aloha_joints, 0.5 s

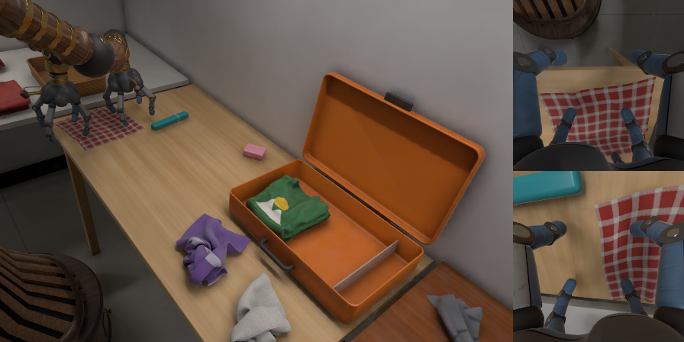R joints -19 49 -67 51 39 -76 -69, 622 262 42, 11 0 -99, -71 70 -8, 134, tips 0 -78 179, 76 0 179, 0 76 179, -76 0 179. L joints 79 59 -134 120 45 -78 15, 365 271 40, -11 0 -99, -71 70 8, 135, tips 0 78 179, 77 0 179, 0 -77 179, -77 0 179. Torso joints 499. Base. Camera 100 -1089 850, 53 59 -61, 78 -62 8
[1.379, 1.024, -2.342, 2.093, 0.778, -1.369, 0.266, 0.69, 0.000, 0.078, 0.179, 0.077, 0.000, 0.179, 0.000, -0.077, 0.179, -0.077, 0.000, 0.179, -0.330, 0.851, -1.175, 0.883, 0.682, -1.327, -1.199, 0.69, 0.000, -0.078, 0.179, 0.076, 0.000, 0.179, 0.000, 0.076, 0.179, -0.076, 0.000, 0.179, 0.499, 0.000, 0.000, 0.000]

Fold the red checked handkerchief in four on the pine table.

[1.388, 1.027, -2.354, 2.103, 0.770, -1.368, 0.272, 0.87, 0.000, 0.095, 0.179, 0.094, 0.000, 0.179, 0.000, -0.094, 0.179, -0.095, 0.000, 0.179, -0.363, 0.871, -1.160, 0.819, 0.698, -1.300, -1.222, 0.87, 0.000, -0.096, 0.179, 0.095, 0.000, 0.179, 0.000, 0.095, 0.179, -0.095, 0.000, 0.179, 0.499, 0.000, 0.000, 0.000]
